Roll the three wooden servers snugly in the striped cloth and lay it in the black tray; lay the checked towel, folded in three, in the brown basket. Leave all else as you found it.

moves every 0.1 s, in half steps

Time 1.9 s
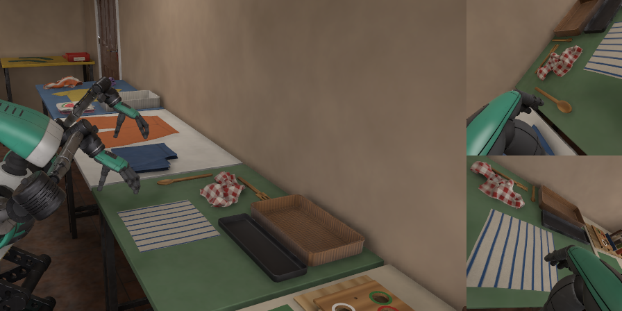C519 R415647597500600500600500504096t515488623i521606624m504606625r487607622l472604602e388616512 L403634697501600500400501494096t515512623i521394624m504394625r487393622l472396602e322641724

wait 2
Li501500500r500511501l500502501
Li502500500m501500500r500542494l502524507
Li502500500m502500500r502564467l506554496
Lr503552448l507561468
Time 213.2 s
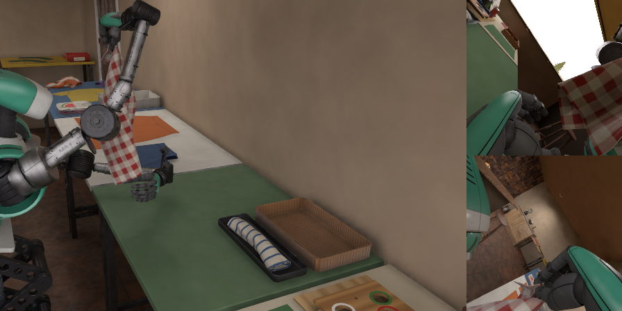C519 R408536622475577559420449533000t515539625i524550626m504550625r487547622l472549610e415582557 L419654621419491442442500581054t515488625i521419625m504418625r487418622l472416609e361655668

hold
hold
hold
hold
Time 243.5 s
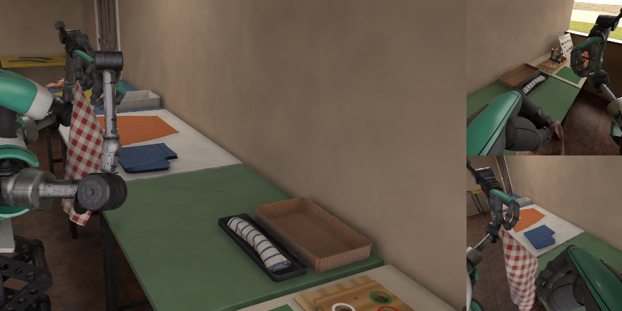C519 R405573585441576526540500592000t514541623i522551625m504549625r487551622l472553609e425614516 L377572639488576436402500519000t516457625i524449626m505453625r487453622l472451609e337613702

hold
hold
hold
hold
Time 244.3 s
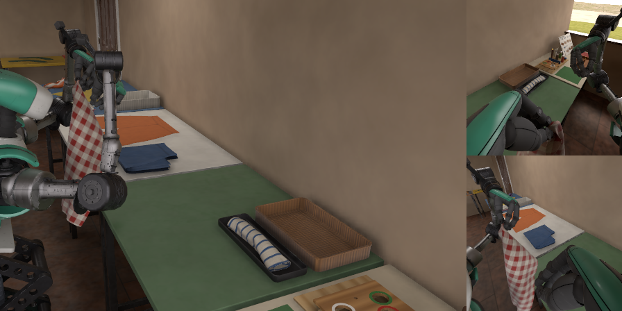C519 R405573585441576526540500592000t514541624i521551625m504549625r487551622l472553609e425614516 L377572639488576436402500519000t516457625i524449626m505453625r487453622l472451609e337613702

hold
hold
hold
hold
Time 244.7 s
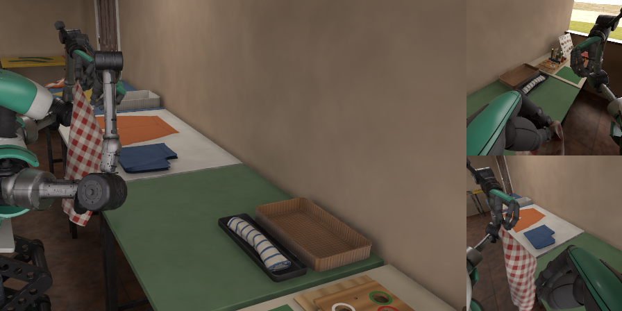C519 R405573585441576526540500592000t514541624i521551625m504549625r487551622l472553609e425614516 L377572639488576436402500519000t516457625i524449626m505453625r487453622l472451609e337613702

hold
hold
Rt501503499i500498499
hold
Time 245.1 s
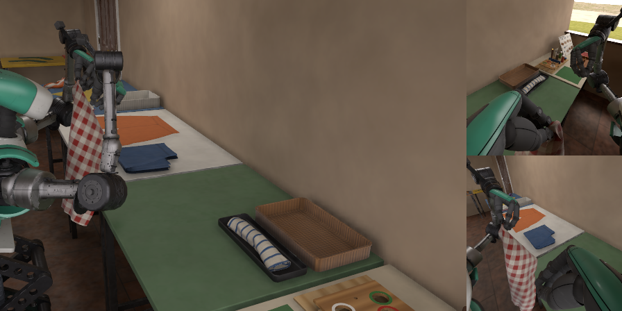C519 R405573585441576526540500592000t514541624i521551625m504549625r487551622l472553609e425614516 L377572639488576436402500519000t516457625i524449626m505453625r487453622l472451609e337613702

hold
hold
hold
hold
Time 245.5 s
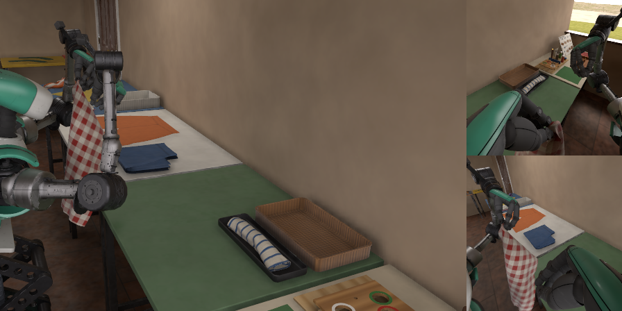C519 R405573585441576526540500592000t514542624i522551625m504549625r487551622l472553609e425614516 L377572639488576436402500519000t516457625i524449626m505453625r487453622l472451609e337613702

hold
Ri499497499
hold
hold
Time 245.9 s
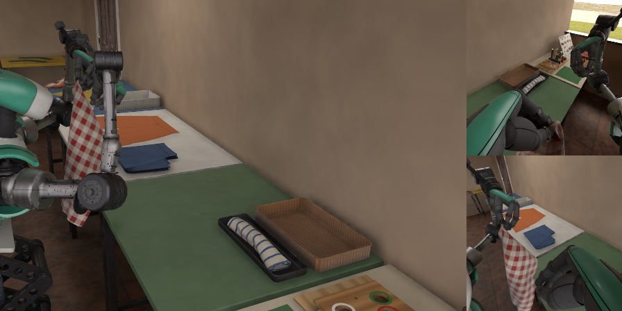C519 R405573585441576526540500592000t514541624i521551625m504549625r487551622l472553609e425614516 L377572639488576436402500519000t516457625i524449626m505453625r487453622l472451609e337613702

hold
Ri500497499
hold
hold
Rt500501499i500499500m500501500r500502500l500501500 L504486505499490498500
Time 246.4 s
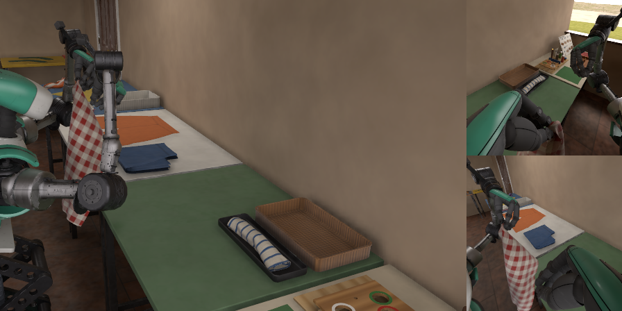C519 R405573585441576526540500592000t514541624i521551625m504549625r487551622l472553609e425614516 L377572639488576436402500519000t516457625i524449626m505453625r487453622l472451609e337613702

R503504500t500491501i500509502m500507501r499511501l499510502 L508470509497478500500
R514520504505502506500t500478501i501524502m500527503r499524501l499521502 L510460512497470500500
R529540507510504512500t501472501i500525500m500526501r500525500l500524500 L512460511496470498500
R544562510512508518500m500519499r501516499l501516499 L512460511496468498500
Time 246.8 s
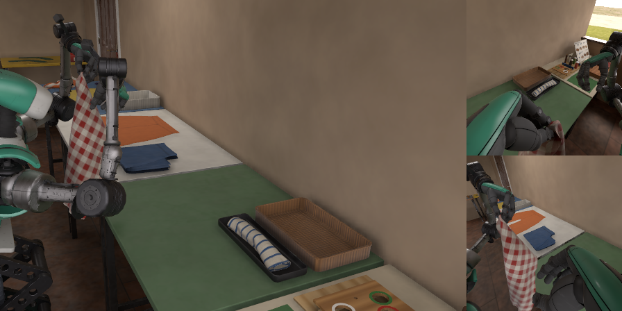C519 R407577586438573529541499591033t515523625i522570628m504571627r487572623l471572611e425619513 L380565641500575434400501501000t516457625i525449626m505453625r487453622l472451609e335607702

R554576512513510523500i499511498m500511498r501510499l502509499 L512458511494468499500
R557582515515510524500m500506499l501507499 L512458511496468498500
R557582515516510523500 L512458511496470498500
R557582515515510521500l500503499 L512460511496468498500e478456495
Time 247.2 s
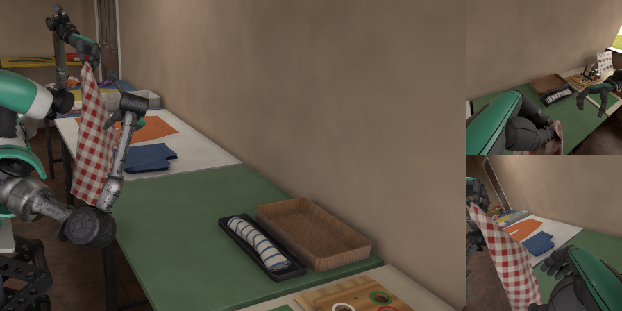C519 R419593589430558541548496588054t515512625i521581626m504581625r488581622l472583610e419636505 L383556643516573433402501479000t516457625i525449626m505454625r487453622l472451609e333600700

R557584515513510523500 L513460513496468498500e469458497
R555584517515510524500 L513460513496468498500e474458493
R554584518515510524500 L514460514496468498500e491462486
R551584521516510523500 L516460513496468498500e494462484
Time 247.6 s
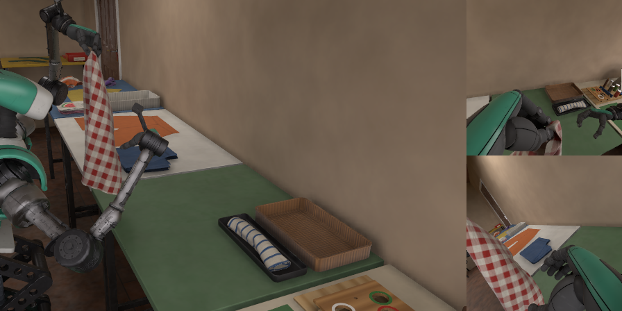C519 R430610593424541551554495584055t515512625i521581626m504581625r488581622l472584609e412649501 L386548646531570436410501457000t516457625i525449626m505454625r487453622l472451609e329591699

R544586526516510523500 L515462511496470498500e487462485
R537584532513510523500 L516464513496470498500e482458484
R530580537512508521500 L517464514496468498500e485460481
R525578539514508520500 L517464514496468498500
